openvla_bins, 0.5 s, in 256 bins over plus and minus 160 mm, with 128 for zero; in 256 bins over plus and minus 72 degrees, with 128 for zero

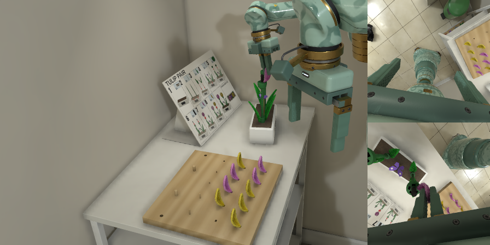R 310 -188 1407, 24 92 30, 58 12 -81, 7. L 230 10 670, 10 88 47, -33 -41 85, 110. Base. Camera 817, -10 -88 -47

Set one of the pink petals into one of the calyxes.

128 130 128 128 128 128 52 128 128 128 128 128 128 255 128 128 128
